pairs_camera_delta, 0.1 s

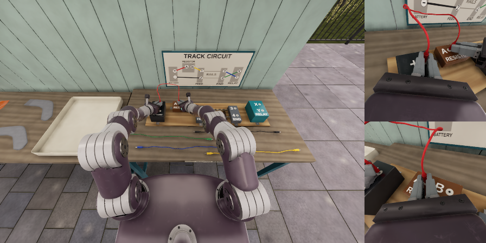R -19 -148 974, -50 -37 78, 83 -45 32, 11. L -166 -134 927, 39 -42 82, 90 35 -25, 11. Base. Camera 780, 0 -59 -81

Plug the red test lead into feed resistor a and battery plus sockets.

R: position x=+0 y=+2 z=+3 rotation rx=-0.3 ry=+0.1 rz=-0.1 grip=-11 | L: position x=+1 y=+2 z=+3 rotation rx=-0.3 ry=-0.1 rz=+0.1 grip=-11 | base forward=+0 left=+0 turn_left=+0.0
